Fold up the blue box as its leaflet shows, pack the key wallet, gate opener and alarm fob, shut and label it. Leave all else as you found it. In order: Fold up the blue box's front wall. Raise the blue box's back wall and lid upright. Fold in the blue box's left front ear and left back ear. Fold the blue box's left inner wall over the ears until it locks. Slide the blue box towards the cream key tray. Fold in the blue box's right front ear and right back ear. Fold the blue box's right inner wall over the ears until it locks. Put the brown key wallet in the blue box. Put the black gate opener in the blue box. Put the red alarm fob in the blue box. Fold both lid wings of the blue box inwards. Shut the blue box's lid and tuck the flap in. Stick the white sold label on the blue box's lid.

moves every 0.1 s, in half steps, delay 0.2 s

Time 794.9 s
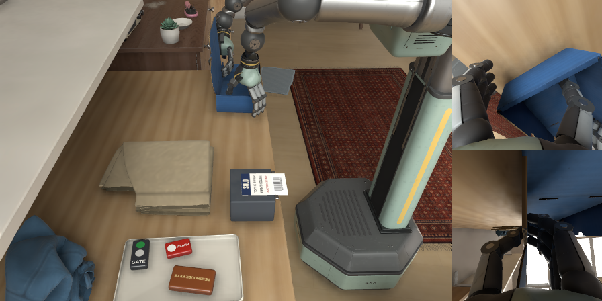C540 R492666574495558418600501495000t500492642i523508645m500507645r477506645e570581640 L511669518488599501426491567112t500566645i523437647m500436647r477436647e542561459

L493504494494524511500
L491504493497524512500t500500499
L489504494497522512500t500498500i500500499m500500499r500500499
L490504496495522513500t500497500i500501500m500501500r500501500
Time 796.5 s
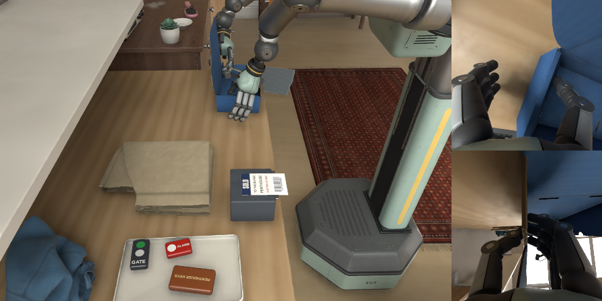C540 R492666574495558418600501495000t500492642i523508645m500507645r477506645e569582640 L502669515454589503481487597094t500556645i523445647m500444647r477444647e543555460

L497500503494512511500t500496500i500502500r500502500
L499502503494510511500t500496500m500502500e498524479
L498502505496508510500t500496500
L500504504495506509500t500496500i500502500r500502500
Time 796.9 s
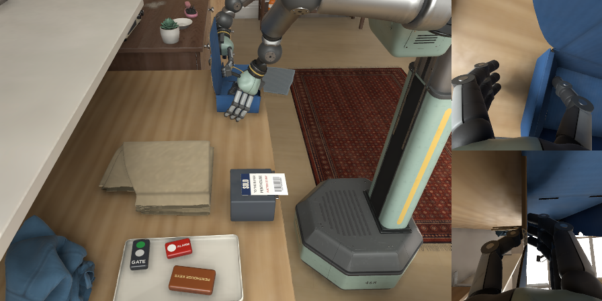C540 R492666574495558418600501495000t500492642i523508645m500507645r477506645e569581640 L501669516447585504491490599092t500554646i523446647m500445647r477445647e543556460

L500502504495506509500t500496500m500502500
L500502504497506508500t500496500i500502500e496518486
L501502506497504508500t500496500i500502500r500502500e498522481
L502502506497504508500t500496500m500502500
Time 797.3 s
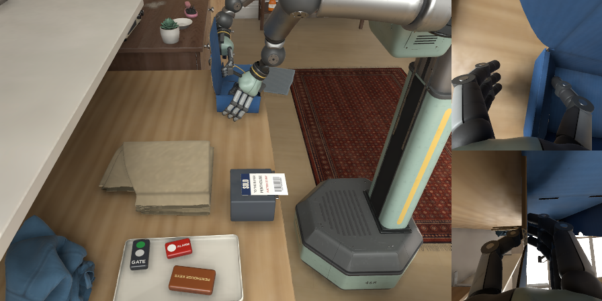C540 R492666574495558418600501495000t500492642i523508645m500507645r477506645e569582640 L500669516441580505499493600088t500552645i523448647m500447647r477447647e543559460

L502502506497504508500i500502500
L502502506497502508500t500496500m500502500r500502500
L502502506497502508500i500502500m500502500
L502502506497504508500t500496500i500502500r500502500e498516486
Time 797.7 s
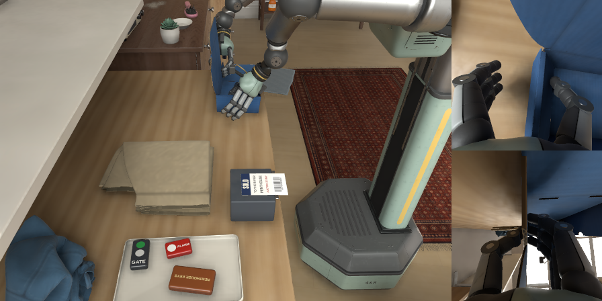C540 R492666574495558418600501495000t500492642i523508645m500507645r477506645e570582640 L499669517437577505502495600084t500550645i523450647m500449647r477448647e542560460

Ri500484492m500493498 L502504506496504506500i500502500m500502500r500502500
L502504506496502506500t500496500i500502500
L502504506497502508500i500502500m500502500r500502500e499514492
L502504506496502506500i500502500
